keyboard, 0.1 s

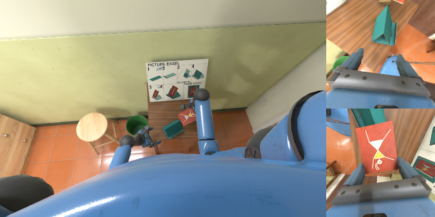R 202 808 370, 5 100 3, -37 -1 93, 89. L -52 868 239, 59 73 35, 52 0 -86, 94. Base. Camera 1701, 0 89 45, 100 0 0

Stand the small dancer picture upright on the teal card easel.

R> a13 r5 s6 i2 q8 l3 x5
